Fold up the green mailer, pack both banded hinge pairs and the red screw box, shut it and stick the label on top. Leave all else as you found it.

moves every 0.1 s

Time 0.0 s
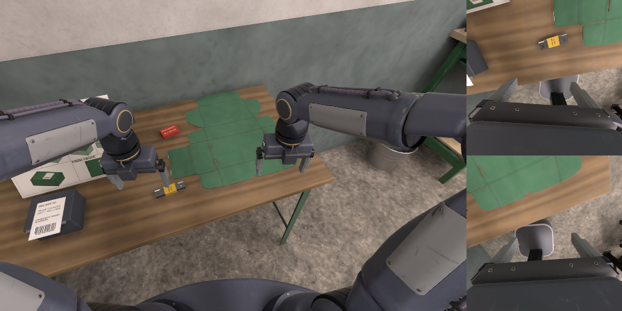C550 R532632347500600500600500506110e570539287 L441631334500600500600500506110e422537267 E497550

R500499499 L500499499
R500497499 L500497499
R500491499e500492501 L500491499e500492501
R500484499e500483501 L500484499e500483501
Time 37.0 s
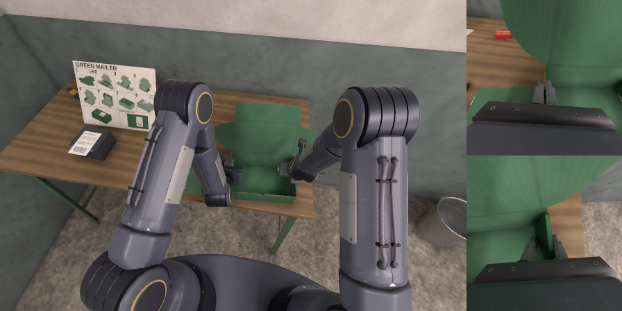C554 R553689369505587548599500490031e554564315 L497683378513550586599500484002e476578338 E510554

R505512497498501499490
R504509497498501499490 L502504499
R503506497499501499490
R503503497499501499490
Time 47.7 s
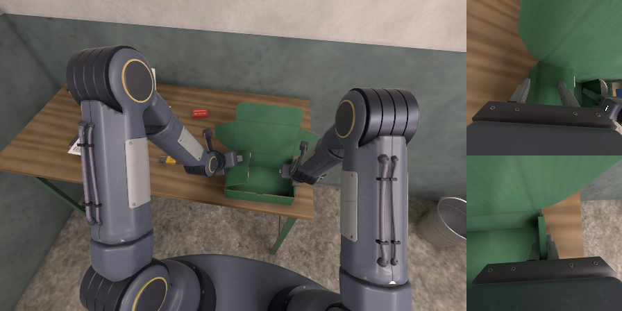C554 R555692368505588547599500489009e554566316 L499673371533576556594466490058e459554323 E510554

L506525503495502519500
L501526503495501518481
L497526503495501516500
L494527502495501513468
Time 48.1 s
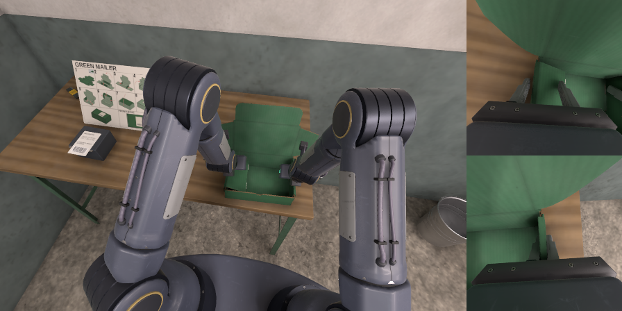C554 R555692368506588547599500489009e553566316 L501683373514586549599490489058e484559320 E510554

L493525502497500510500
L493520501499499507476
L494511500500500503500
L494506499
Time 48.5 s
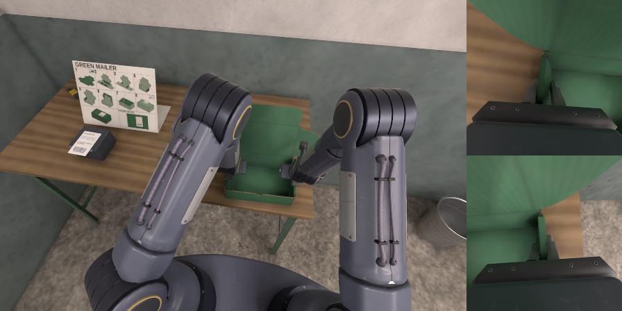C554 R555692368506588547599500489009e554566316 L498691373505588547599500490023e493565321 E510554

L494501500
hold
hold
L498499500500500501477
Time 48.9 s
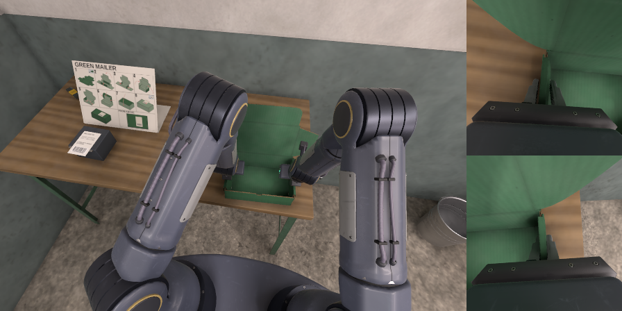C554 R555692368505588547599500489009e554566316 L497692373505588547599499489023e492565322 E510554

hold
hold
hold
hold
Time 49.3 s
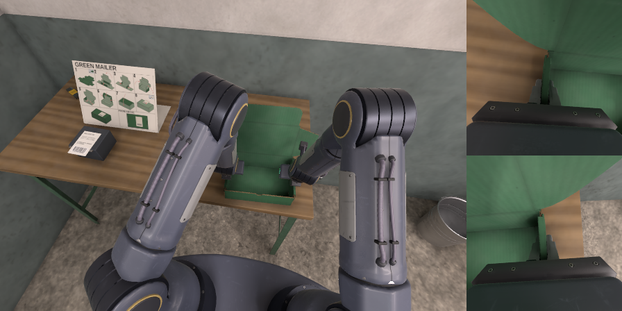C554 R555692368505588547599500489009e554566316 L496692373505588546599500489009e492565322 E510554

hold
hold
L500497499
L499494499
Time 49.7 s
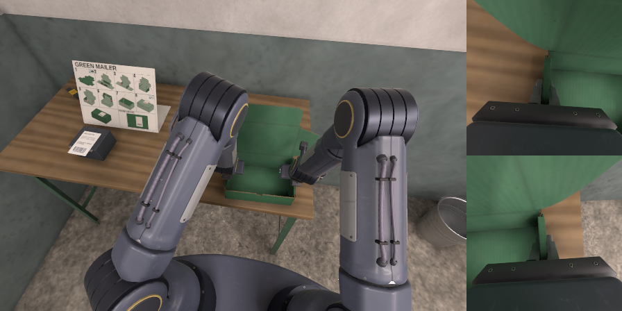C554 R555692368505588547599500489009e554566316 L496691373505588546599501489009e492565321 E510554

L499492500
L499492500
hold
hold
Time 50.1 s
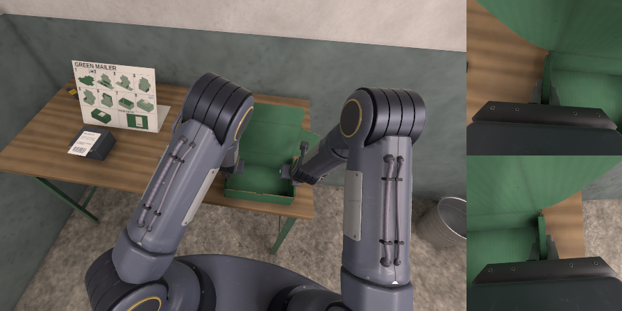C554 R554692368503588547599502489009e557566316 L496690373503588547599503489009e494564319 E510554

hold
R502502498499500497509 L500504499500499497509
R502502498499500497521 L500511499
L499513499
